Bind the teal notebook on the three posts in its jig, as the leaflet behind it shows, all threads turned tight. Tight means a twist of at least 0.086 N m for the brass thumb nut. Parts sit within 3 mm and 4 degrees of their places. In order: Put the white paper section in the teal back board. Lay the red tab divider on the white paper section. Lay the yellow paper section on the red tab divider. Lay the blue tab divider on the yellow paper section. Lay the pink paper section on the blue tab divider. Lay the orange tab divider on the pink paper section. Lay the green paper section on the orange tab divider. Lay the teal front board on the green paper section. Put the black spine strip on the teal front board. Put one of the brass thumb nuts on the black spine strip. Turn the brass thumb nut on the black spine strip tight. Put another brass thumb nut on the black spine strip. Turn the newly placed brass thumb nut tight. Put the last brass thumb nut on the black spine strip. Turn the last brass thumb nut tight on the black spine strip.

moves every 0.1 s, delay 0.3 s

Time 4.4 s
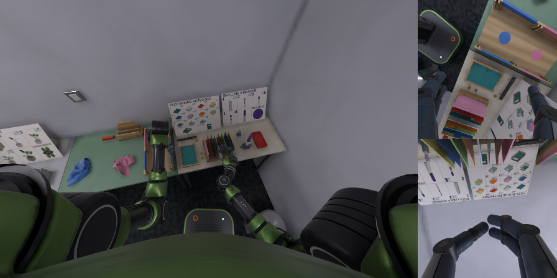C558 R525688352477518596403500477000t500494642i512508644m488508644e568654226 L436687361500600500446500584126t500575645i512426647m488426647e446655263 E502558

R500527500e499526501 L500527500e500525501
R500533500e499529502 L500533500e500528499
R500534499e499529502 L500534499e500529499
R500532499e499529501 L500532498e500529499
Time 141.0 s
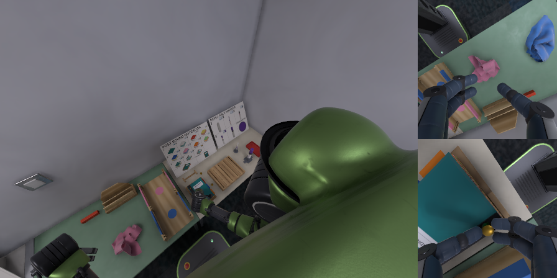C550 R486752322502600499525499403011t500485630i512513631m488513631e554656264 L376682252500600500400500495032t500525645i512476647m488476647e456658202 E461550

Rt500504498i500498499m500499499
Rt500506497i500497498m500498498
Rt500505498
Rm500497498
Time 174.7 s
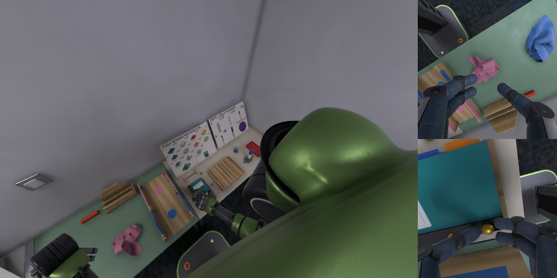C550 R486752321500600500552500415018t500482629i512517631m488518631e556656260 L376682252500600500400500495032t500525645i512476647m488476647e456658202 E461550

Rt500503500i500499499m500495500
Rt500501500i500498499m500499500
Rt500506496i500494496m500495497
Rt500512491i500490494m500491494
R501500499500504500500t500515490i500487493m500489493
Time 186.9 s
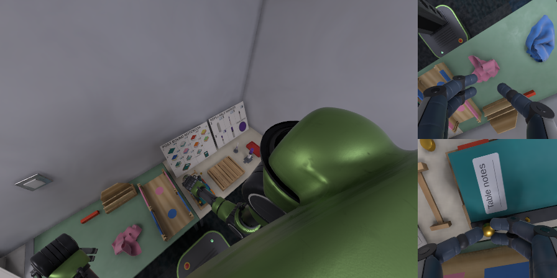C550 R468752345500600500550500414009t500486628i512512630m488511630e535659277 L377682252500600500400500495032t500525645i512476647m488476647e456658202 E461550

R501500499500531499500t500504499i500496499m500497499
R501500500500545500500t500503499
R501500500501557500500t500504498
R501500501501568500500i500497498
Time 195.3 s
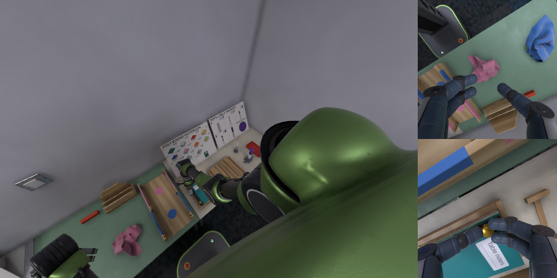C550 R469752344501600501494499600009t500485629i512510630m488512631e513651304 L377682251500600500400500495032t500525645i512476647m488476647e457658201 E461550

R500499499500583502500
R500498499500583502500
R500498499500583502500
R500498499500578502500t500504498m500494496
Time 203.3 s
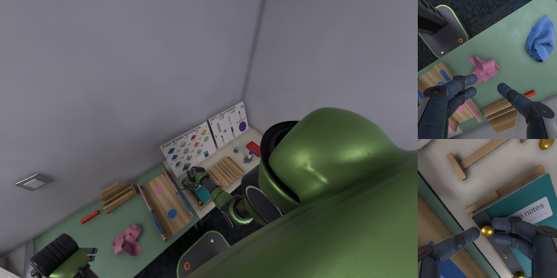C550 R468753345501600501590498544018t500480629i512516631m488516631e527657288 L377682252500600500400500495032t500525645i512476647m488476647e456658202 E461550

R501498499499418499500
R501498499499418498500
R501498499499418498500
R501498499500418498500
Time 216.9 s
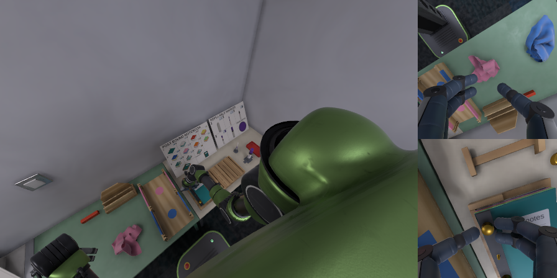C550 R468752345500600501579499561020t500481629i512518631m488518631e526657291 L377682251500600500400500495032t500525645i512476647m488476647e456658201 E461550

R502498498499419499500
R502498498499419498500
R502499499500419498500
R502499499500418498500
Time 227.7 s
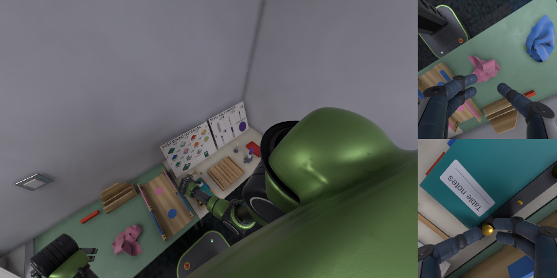C550 R468752345501600499519499402019t500482629i512517630m488519631e532658279 L377682252500600500400500495032t500525645i512476647m488476647e456658202 E461550

Rt500505500m500495500
R501502499t500505500i500495500m500495500
Rt500505500i500494500m500495500
Rt500500501i500494500m500495500
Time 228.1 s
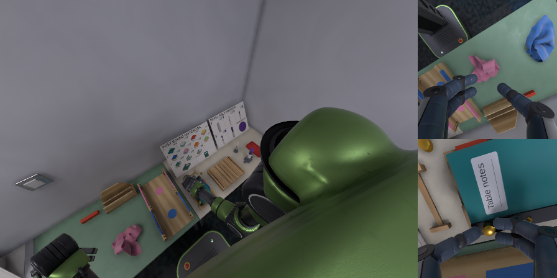C550 R468753345500600500550500413014t500484629i512515631m488516631e534659277 L377682252500600500400500495032t500525645i512476647m488476647e456658202 E461550

Rt500505497i500496497m500496497
Rt500510493i500492494m500492495
Rt500515489i500489492m500489493
R501501499500503500500
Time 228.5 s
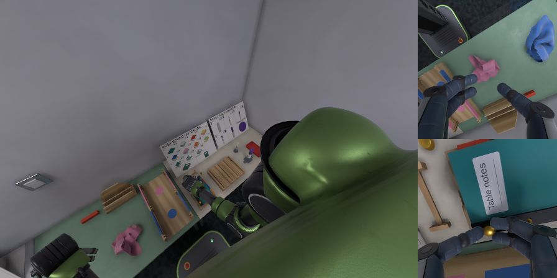C550 R468753345500600500550500414009t500486630i512512632m488513631e534659278 L377682252500600500400500495032t500525645i512476647m488476647e456658202 E461550

R501501499500516500500t500513492
R502501499500531500500t500509496m500488493
R502501499500544500500i500488492m500487492
R501501499500552500500
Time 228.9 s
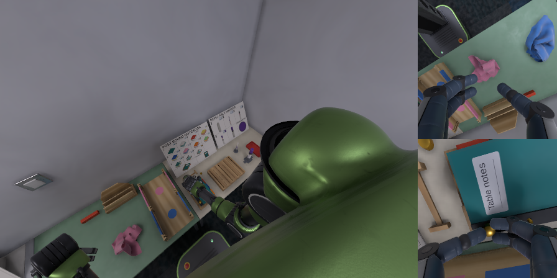C550 R468753345500600500547500412005t500490625i512512631m488513631e534659278 L377682252500600500400500495032t500525645i512476647m488476647e456658202 E461550

R501501499501555500500
R500502499501556500500
R500502499501556500500t500508498i500492493m500484490
R499502499500554500500i500495496
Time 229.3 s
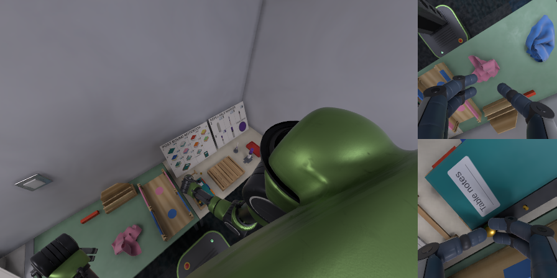C550 R469753345500600499500499400004t500491624i512509631m488515631e530658280 L376682252500600500400500495032t500525645i512476647m488476647e456658202 E461550

R499502499500541499500
R499502499500525499500t500507499i500497499m500482489
hold
hold
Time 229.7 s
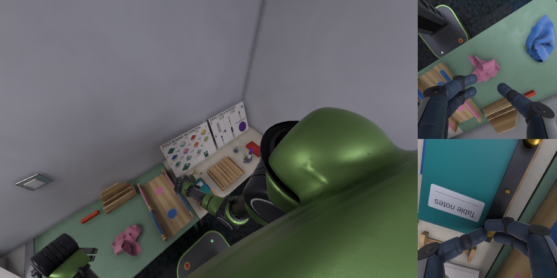C550 R469753346499600500447500415001t500491625i512504627m488516632e522657286 L376682252500600500400500495032t500525645i512476647m488476647e456658202 E461550

Rt500508498m500481487
hold
Rt500504499i500499499m500488493
Rt500501500i500500499m500499500
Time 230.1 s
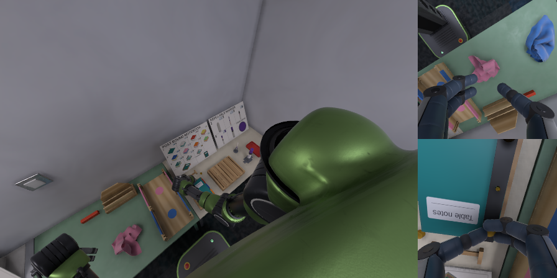C550 R469752345500600500439500420001t500491625i512503628m488516632e520657287 L376682252500600500400500495032t500525645i512476647m488476647e456658202 E461550

Rt500499500i500501500m500501500
Rt500497500i500503500m500503500
Rt500496501i500505501m500504500
Rt500492503i500512502m500506500
Rt500489505i500517504m500502499
Rt500489505i500519505m500499499
Rt500496503i500518506
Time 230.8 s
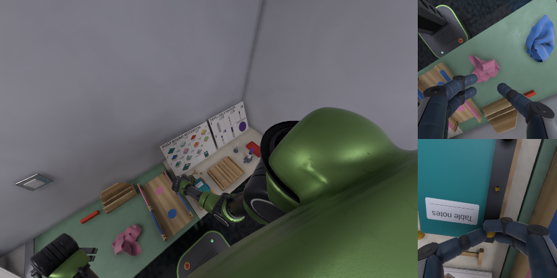C550 R469753345500600500439500421005t500489624i512504626m488519632e520656287 L376682252500600500400500495032t500525645i512476647m488476647e456658202 E461550

Rt500500501i500504502
R501497499t500498500i500502501m500503500
R501491499i500499500
R501483499500510500500
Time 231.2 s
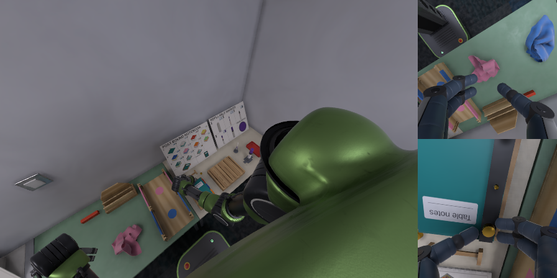C550 R469753345500600500439500421025t500479630i512523631m488519631e520656287 L377682252500600500400500495032t500525645i512476647m488476647e456658201 E461550

R501475500500531500500
R501468501500551501500
R501462502500564500500
R503465505499570500500
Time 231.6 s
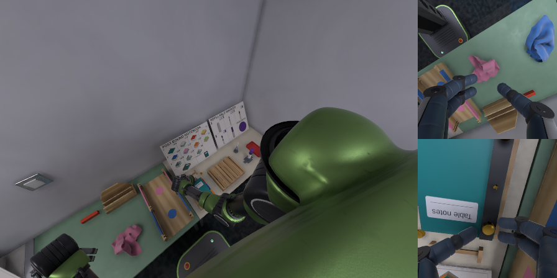C550 R469750345500600500435500424028t500477629i512523631m488522631e520657287 L377682251500600500400500495032t500525645i512476647m488476647e456658201 E461550

R506476510499571500500
R509489514499572501500
R512498517500572503500
R512502518501572504500
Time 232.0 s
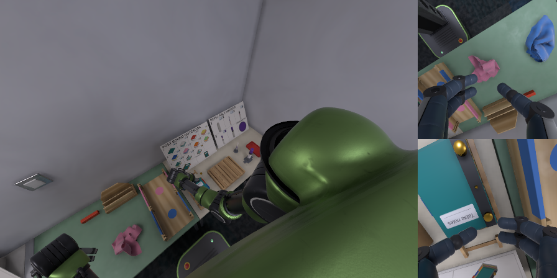C550 R469740346499600501402499480029t500477629i512523631m488522631e516655292 L377682251500600500400500495032t500525645i512476647m488476647e457658202 E461550

R512503519500572504500
R512503519498572502500
R512503519496572499500
R511503519494572498500
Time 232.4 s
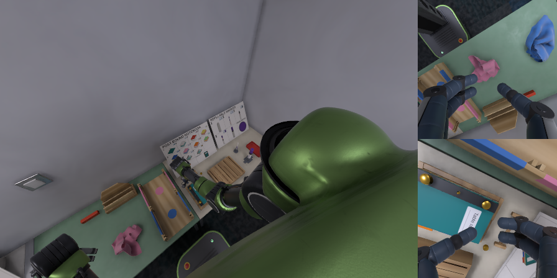C550 R472739351496600504417495555029t500477629i512523631m488522631e515653300 L377682251500600500400500495032t500525645i512476647m488476647e457658201 E461550

R511504518495572499500
R511503518497572500500
R512504517498571500500
R512503517499571500500
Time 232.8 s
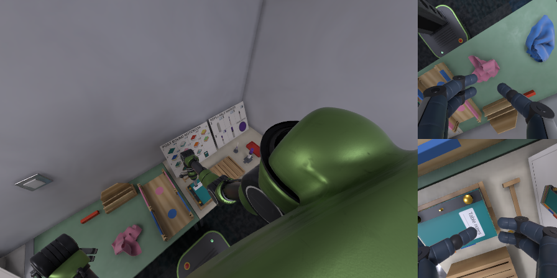C550 R475740357499600502480498598029t500477629i512523631m488522631e517651307 L377682251500600500400500495032t500525645i512476647m488476647e457658201 E461550

R511503518499572501500
R511503517500572501500
R511503518500572501500
R511504518500572501500
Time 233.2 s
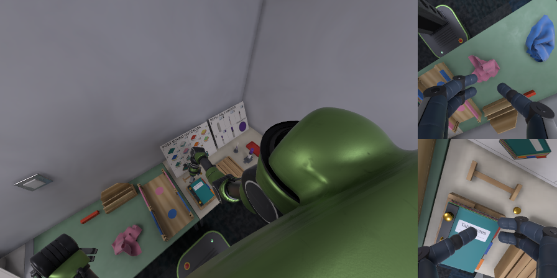C550 R479742363501600500555499584029t500477629i512523631m488522631e523653305 L377682251500600500400500495032t500525645i512476647m488476647e456658201 E461550

R512504519501572501500
R512507521501572500500
R514510524501571500500
R512516523501561500500
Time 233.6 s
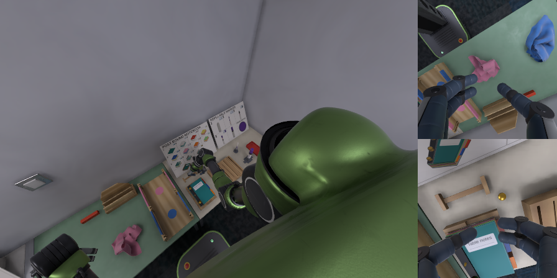C550 R482743369500600499598500520029t500477629i512523631m488522631e528656297 L377682251500600500400500495032t500525645i512476647m488476647e456658201 E461550

R509522517502541500500
R505523510
R503518504
hold
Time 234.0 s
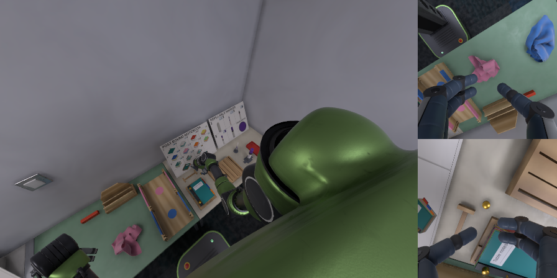C550 R486747376500600498586499449029t500477629i512523631m488522631e529656294 L377682251500600500400500495032t500525645i512476647m488476647e456658202 E461550

R501503500501500500500
hold
hold
hold
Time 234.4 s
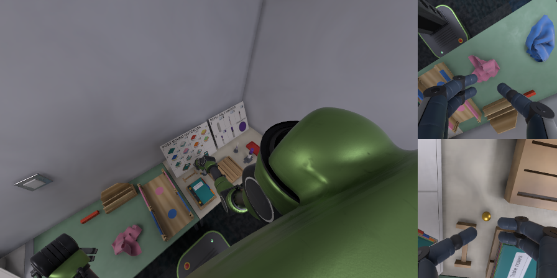C550 R487752378500600500580500439029t500477629i512523631m488522631e529656296 L377682251500600500400500495032t500525645i512476647m488476647e456658201 E461550

R500510501t500503500i500496499m500496499
R499520503t500502499i500498499m500498499
R499526502t500504499i500497499m500497499
R499527501t500501500i500499500m500499500
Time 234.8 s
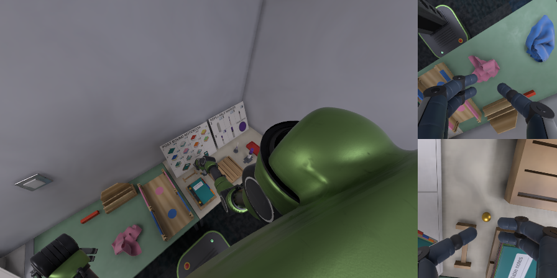C550 R487752378500600500580500439029t500477629i512523631m488522631e528656297 L377682251500600500400500495032t500525645i512476647m488476647e456658201 E461550

R500522500t500502499i500498499m500498499
R500517500t500500501i500499500m500499500
R501510499t500502499i500498499m500498499
R501505499t500500501i500500501m500500501
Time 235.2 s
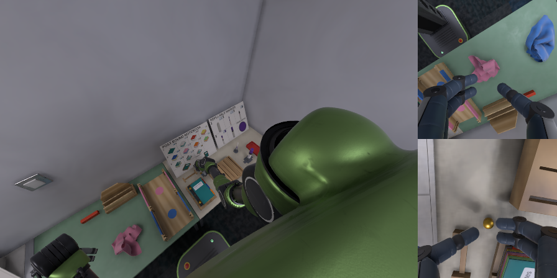C550 R486760379500600500580500440023t500480629i512520630m488519630e526653304 L377682251500600500400500495032t500525645i512476647m488476647e456658201 E461550

Ri500500501
Rt500502502i500497501m500497501
Rt500503501i500495500m500495500
Rt500504501i500495500m500495500
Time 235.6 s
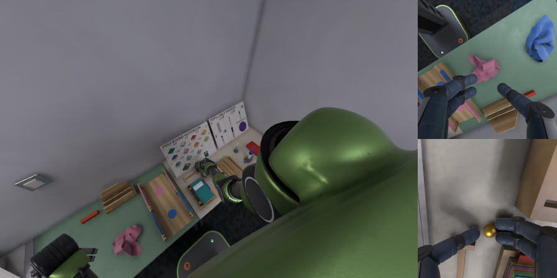C550 R486764379500600500580501440020t500481628i512519630m488518630e525652307 L377682251500600500400500495032t500525645i512476647m488476647e456658201 E461550

Rt500504501i500495500m500495500
Rt500504501i500495500m500495500
Rt500499501i500495500m500499500
Rt500500501i500500499m500499499
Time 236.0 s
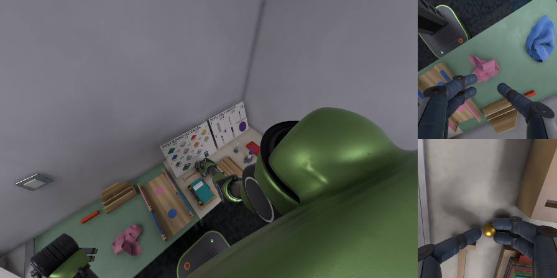C550 R486764380499600501580501439012t500485629i512514631m488514631e525652307 L377682251500600500400500495032t500525645i512476647m488476647e456658202 E461550

Rt500502499i500499499m500498499
Rt500504498i500499498m500497498
Ri500498499
Rt500503499
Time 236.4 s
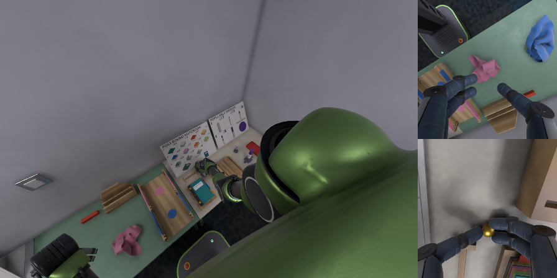C550 R486763380499600501580501439010t500485629i512512631m488513631e524652307 L377682252500600500400500495032t500525645i512476647m488476647e456658202 E461550

hold
hold
R501498497
R501492497
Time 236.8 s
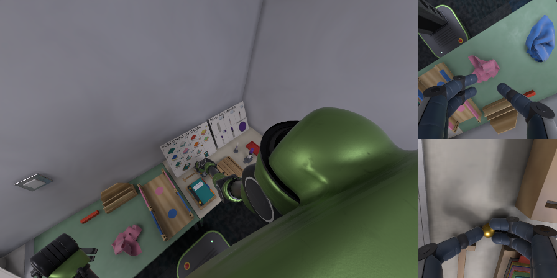C550 R486764380500600500580501439009t500486628i512512630m488513630e524652307 L377682251500600500400500495032t500525645i512476647m488476647e456658201 E461550

R501482498
R500470499
R500460496
R500454492500497500500
R499459485500479499500
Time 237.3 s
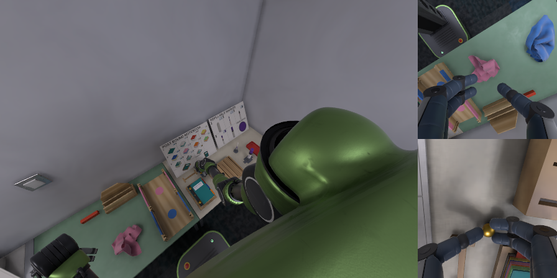C550 R486760379500600500580500440009t500486628i512512631m488513631e526654302 L377682251500600500400500495032t500525645i512476647m488476647e456658201 E461550

R498467480500457499500
R496479478500439499500
R495486478500431500500
R494491479499428501500
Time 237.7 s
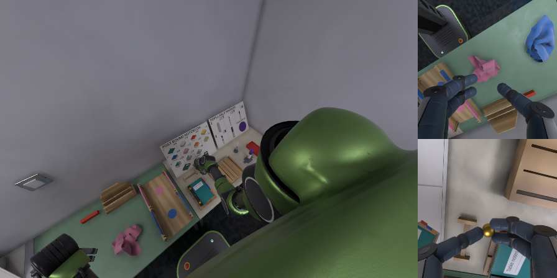C550 R486747376501600500589499454009t500486628i512512631m488513631e530657293 L377682251500600500400500495032t500525645i512476647m488476647e456658202 E461550

R495494479499427501500
R495495479499427501500
R495495479499427501500
R495495479499427500500
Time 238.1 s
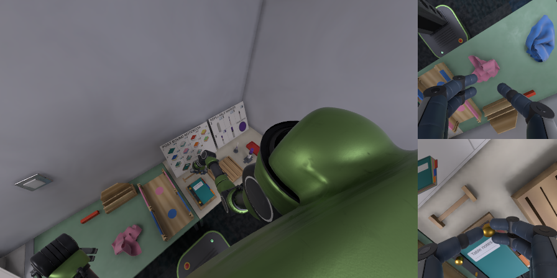C550 R485743369501600501596499527009t500486628i512512631m488513631e528656297 L377682251500600500400500495032t500525645i512476647m488476647e456658201 E461550

R495495478498427500500
R496495478498427499500
R495495478499427499500
R496496477505427500500
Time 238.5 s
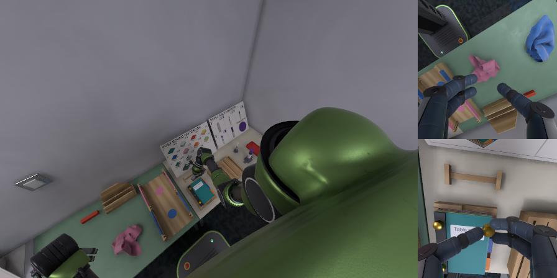C550 R483742363500600502548498588009t500486628i512512631m488513631e524653304 L377682251500600500400500495032t500525645i512476647m488476647e456658201 E461550

R496496477509428502500
R497496476510428502500
R497495477506428499500
R496495478500428494500
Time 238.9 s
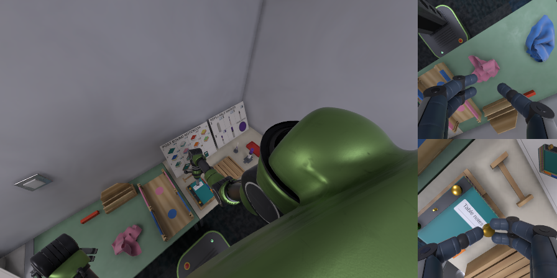C550 R482741356497600505472494596009t500486628i512512631m488513631e521653301 L377682251500600500400500495032t500525645i512476647m488476647e457658201 E461550

R495496479494428491500
R495496480494428491500
R496496480496428493500
R497496478499428496500
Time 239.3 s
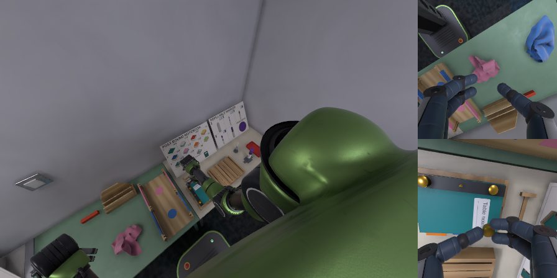C550 R480740350495600505412493547009t500486628i512512631m488513631e521655294 L377682252500600500400500494032t500525645i512476647m488476647e456658202 E461550

R498496477501428498500
R498496477501428500500
R498496478501428500500
R497497479500428500500
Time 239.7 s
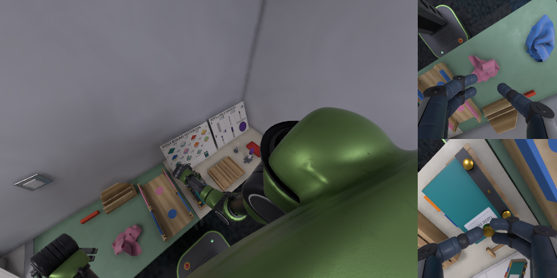C550 R479739343500600500404500471009t500486628i512512631m488513631e525657285 L377682251500600500400500495032t500525645i512476647m488476647e457658201 E461550

R497498479501428500500
R496504478501428500500
R497510477501428501500
R497519482500431501500
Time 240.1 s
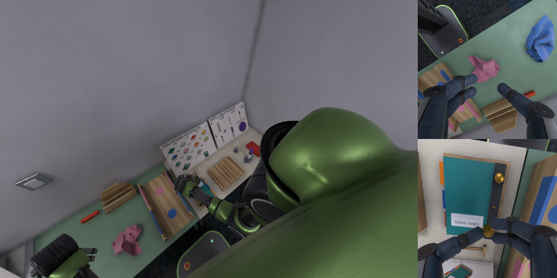C550 R477738337500600499453500412009t500486628i512512631m488513631e537659275 L377682252500600500400500495032t500525645i512476647m488476647e456658202 E461550

R499524489500436501500
R500521496501452502500
R500515500501470502500
R500507501501485502500
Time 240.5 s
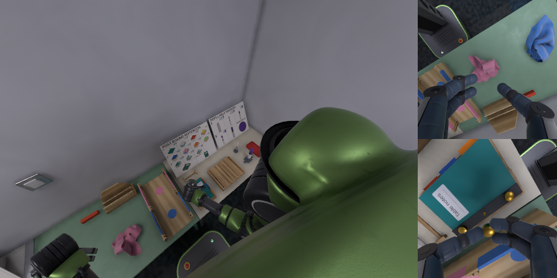C550 R476743331502600499527499404009t500486628i512512631m488513631e547658268 L376682252500600500400500495032t500525645i512476647m488476647e456658202 E461550

hold
hold
hold
hold
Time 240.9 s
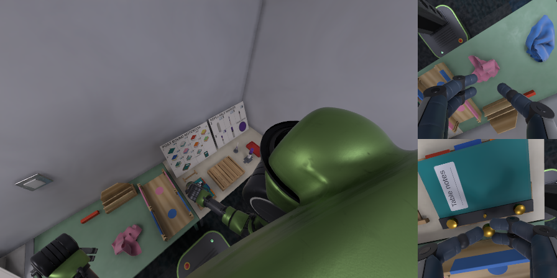C550 R476746331500600500552500415009t500486628i512512631m488513631e548658266 L377682252500600500400500495032t500525645i512476647m488476647e456658202 E461550

R504505503
R506510506
R507513507499500500500
R505512505
hold
